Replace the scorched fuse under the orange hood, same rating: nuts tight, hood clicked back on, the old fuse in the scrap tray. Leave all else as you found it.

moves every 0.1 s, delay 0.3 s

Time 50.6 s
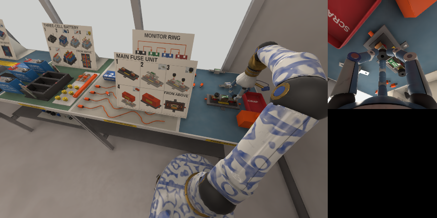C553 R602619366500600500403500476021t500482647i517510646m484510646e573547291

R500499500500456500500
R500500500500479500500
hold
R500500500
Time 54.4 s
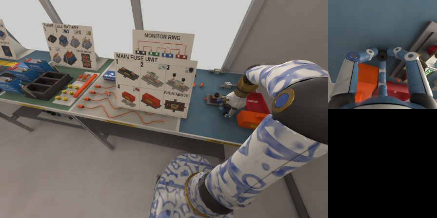C553 R586630343500600500536500593027t500479647i518511646m481511646e556536275

R500471501501520499500
R500464502501528500500
R498471507500538500500
R496482514500547500500
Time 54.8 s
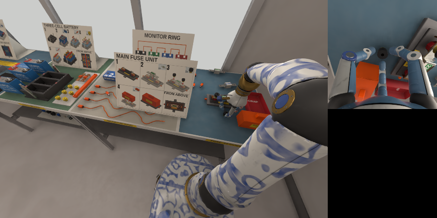C553 R586627343500600500543500590038t500473647i523513646m477513646e555536274

R495491518500551500500
R495497519500552500500
R494500520500552500500e505504514
R494501520501552499500e505504514
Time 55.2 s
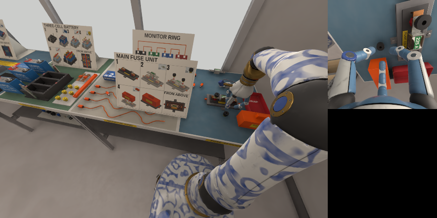C553 R585614346500600500585500553038t500473647i523513646m477513646e553535273

R495500519501552499500
R494500519501551500500
R494500520501551500500
R495500520501552499500
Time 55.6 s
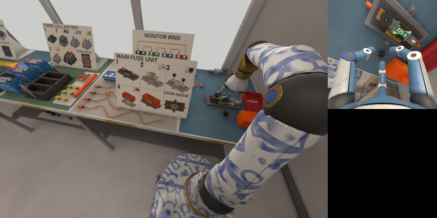C553 R583614355500600500598500478038t500473647i523513646m477513646e555537280

R494500519501552499500
R494501518501549499500
R496502513501538500500
R498504508500526500500
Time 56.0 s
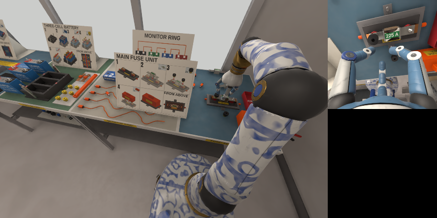C553 R580614363500600500554500416038t500473647i523513646m477513646e555540287

R499504505500520500500
R499505505500518500500
R499505505500518500500e481505511
R499508503500520499500e463508518
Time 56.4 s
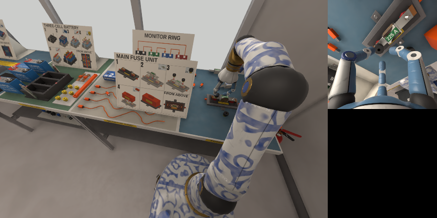C553 R578615369500600500498500400038t500473647i523513646m477513646e553543293

R498512502500521499500e454513522
R500510501501516499500e463513518
R501504501501508499500e481507509
hold
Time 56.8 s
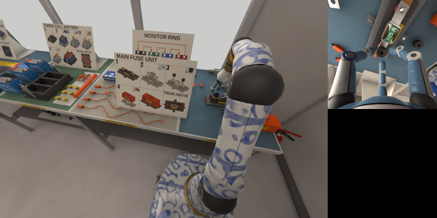C553 R577618371500600499470499405038t500473647i523513646m477513646e545545298

hold
hold
Rt500506499i496498500m504498500
hold
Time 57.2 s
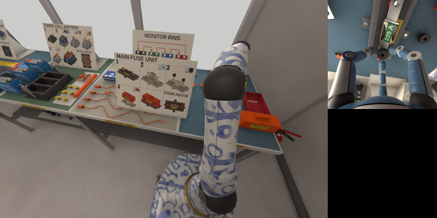C553 R577621372500600500456500410038t500473647i523513646m477513646e536549302

Rt500506500m504498500
Rt500504500i496498500m504498500
Rt500504500i496498500m504498500
Rt500505500m504498500
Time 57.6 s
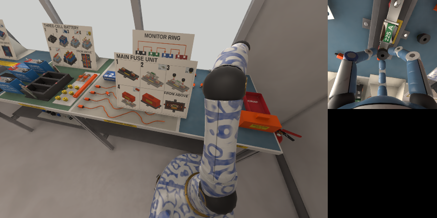C553 R577621371500600500456500410030t500478646i520512646m480512647e536549302

Rt500499500i501500500m504497500
Rt500503498i496498498m503498498
Rt500510495i488493494m511493494
Rt500514494i483490491m515491491
R501500500500487500500i484491492
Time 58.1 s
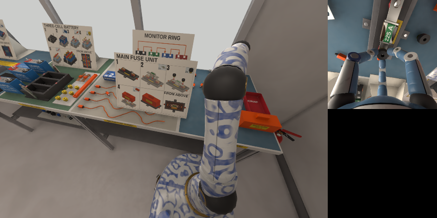C553 R577621372500600500456500410025t500480647i519511647m483510647e536548302

R501499500500464500500
R500499500500448500500i486490493
R500500500499443501500t500513494i484489491m517491491
R500500500499442501500t500515493i483487490m519490489
R500500500500442500500t500517492i480487488m521489488
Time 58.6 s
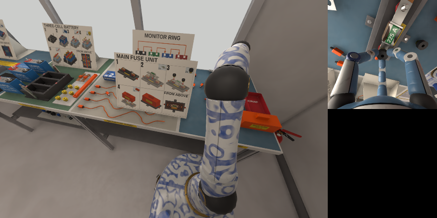C553 R578621371500600500479500402021t500482646i516511646m484509646e537548302

R500500500500442500500m521489487
R501500500499442501500i481487488
R501500500499443501500t500516492
R500500500500442501500
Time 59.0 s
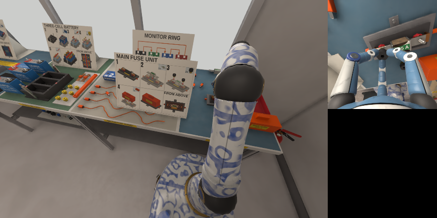C553 R578621371500600500561500421021t500482646i516510646m484509646e542546299

R500500500500443500500
R500500500500442500500
R500500500499443501500
R501500500499443501500
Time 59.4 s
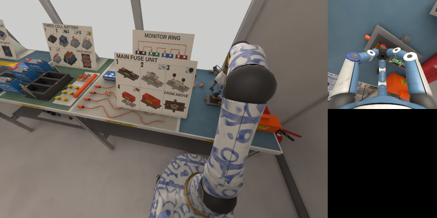C553 R578621371500600500600500496021t500482646i516510646m484509646e546545298

R500500501499443500500
R500500500500442500500
R500500500500442501500
R500500501499442501500
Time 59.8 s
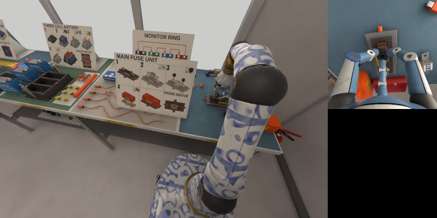C553 R578621371500600500567500574021t500482646i516510646m484509646e550544296

R500500501499443500500
R500500500500443500500
R500500500500442500500
R500500501499443500500
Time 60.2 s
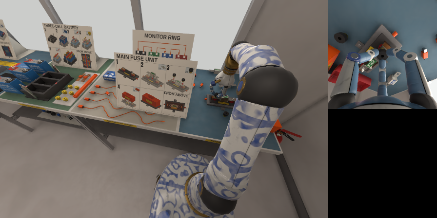C553 R578621371500600500486500599021t500482646i516510646m484509646e553544295

R500500501499442500500
R500500500500442501500
R500500500500443501500e504500498
R500500500499442500500i481487488m520489488
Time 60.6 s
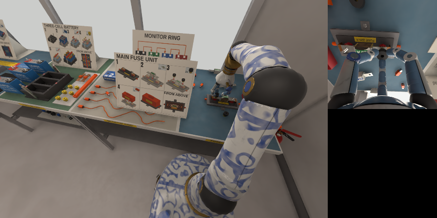C553 R578621371500600500415500553021t500482646i516510646m484509646e557544294

R500500501499442500500
R500500501500443501500
R500500500500451501500
R500500500500465500500
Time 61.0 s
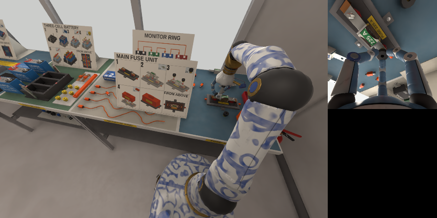C553 R578620371500600500405500469021t500482646i517510646m485509646e559544293

R500500500500475500500
R500500500500478500500t500514493i484488491m517491490
R499501501500478500500t500512495i487490493m514492493e515503498
R499501501500481500500e527507496
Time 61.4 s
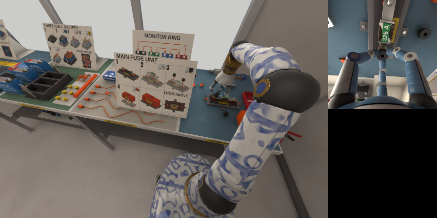C553 R578620371500600500449500414021t500482646i517510646m485509646e562545293

R500500501500490501500t500513494i484489491m515490492
Rt500515493i482488490m518489490
Rt500516492i480486488m520488488
hold
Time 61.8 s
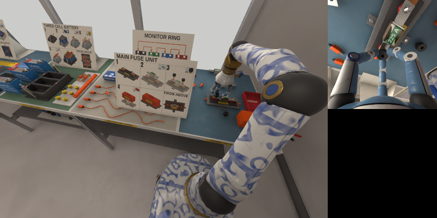C553 R578620371501600500478500402021t500482646i518510646m485510646e568546292

Rt500510496i487491494m512492494
Rt500502499i498499499m502498499
R500500500500504500500t500499500i501500500m499500500
R500501500500510500500t500498500i501500500m499501500
R500501500500520500500t500498500i501501500m498501500
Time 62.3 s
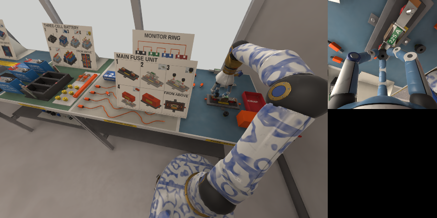C553 R578620371500600500481500402021t500482646i518510646m485510646e570546291

R500500500500537500500t500497500i502501500m498501500
R500500500501550500500i502502500m497501500
R500500499501555499500t500497500i501501500
R500500499500556499500m498500500
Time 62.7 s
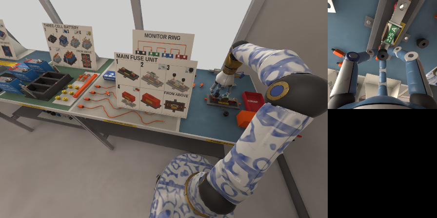C553 R578620371500600500459500409026t500480646i519511647m483512647e569546291

R500499500500556500500t500498500m498500500
R500499500500556500500
R500499500500556500500
R500500500500555499500
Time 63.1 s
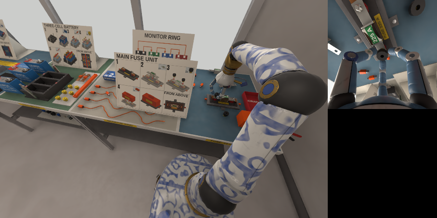C553 R578620371500600500405500469031t500477646i521512647m480512646e565545292

R500500500501555499500
R500500500501555500500
R500500500500556500500
R501500500500556500500
